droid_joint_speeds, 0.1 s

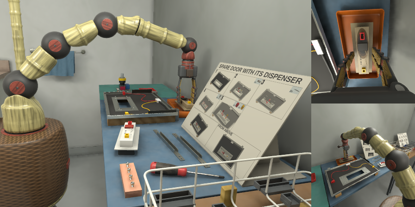R joints -8 42 13 51 0 73 98, 796 113 20, 0 0 -100, 100 0 0, 62. Torso joints 80. Camera 431 -1037 301, 17 95 -25, 99 -17 2

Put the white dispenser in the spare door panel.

[0.00, -0.02, -0.11, -0.08, 0.00, 0.21, 0.00, 0.53, 0.000]
